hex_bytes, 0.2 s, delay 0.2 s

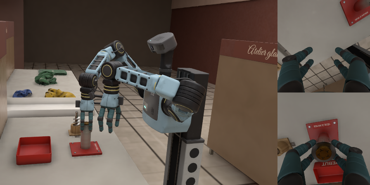R -215 457 1244, 0 100 0, 18 0 -98, 36, tips 20 -26 130, 19 27 131, -19 27 131, -19 -27 131. L -86 369 1025, 0 100 0, 26 0 97, 56, tips 19 36 131, 19 -36 132, -19 -36 132, -19 36 131. Base. Camera 580, 2 22 98, 100 -8 0

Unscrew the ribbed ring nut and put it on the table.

7FF7FE7EE81E7FA2D5CEB8008008008008008008008008008008008008008008008008008007ED800800800800800800800800800800800800800800800
